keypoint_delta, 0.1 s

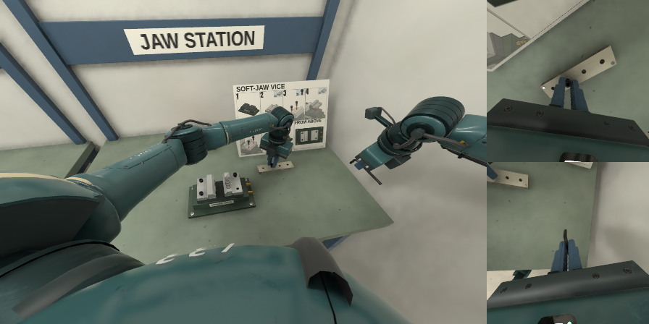R 346 346 325, 10 93 36, 86 -26 44, 5. L 119 484 460, -1 100 1, 83 1 -56, 12. Base. Head 20 46. Camera 521, 0 72 69, 100 0 0

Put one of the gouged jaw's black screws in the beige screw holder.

R500500500504499502496501498 L501500500510500492487499508 B500500500
